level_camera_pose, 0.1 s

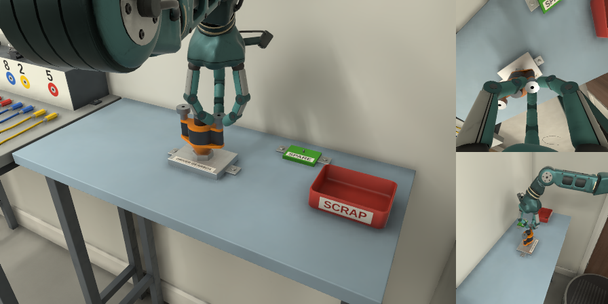R -21 284 590, -1 100 -4, -5 -4 -100, 18, tips 0 -18 152, 16 9 152, -14 8 151. Base. Camera 393, -1 52 85, 100 1 0
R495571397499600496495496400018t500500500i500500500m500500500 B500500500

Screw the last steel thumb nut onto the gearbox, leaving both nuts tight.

R495571397500600496495496400005t500502499i497498499m502498499
